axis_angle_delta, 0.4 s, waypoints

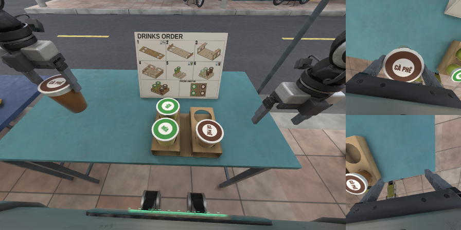R 339 -299 167, 0 -1 -100, 1 -100 1, 110. L 393 357 226, 0 1 -100, -1 -100 -1, 91. Base. Head 2 52. Camera 115 3 460, 61 2 -79, 4 -100 0

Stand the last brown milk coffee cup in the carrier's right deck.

right position: 0.0 0.0 0.0
left position: 1.2 -14.7 0.1; rotation: -0.85 -0.53 0.07 0.2; gripper: 8.1
base: 0.0 0.0 0.0
